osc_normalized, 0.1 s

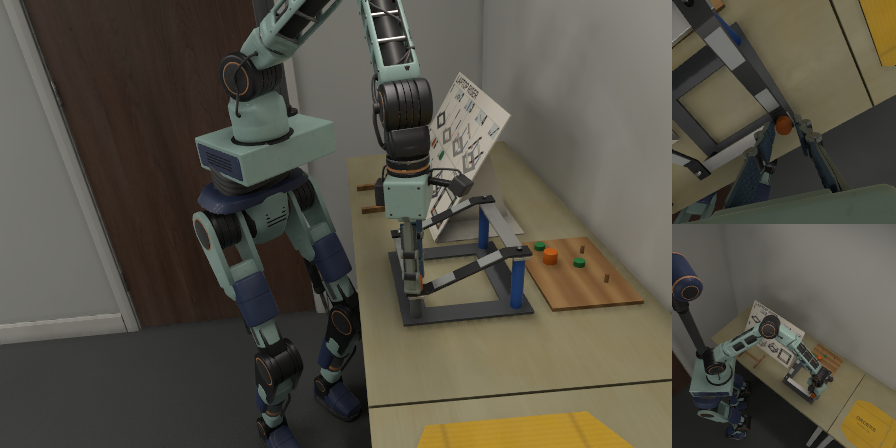R 573 -88 94, 1 0 -100, 55 -84 1, 35. Base. Camera 1054 -613 566, -70 55 -46, 66 75 -11

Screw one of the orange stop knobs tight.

[-0.005, -0.002, 0.000, 0.000, 0.010, 0.335, 0.49, 0.000, 0.000, 0.000]
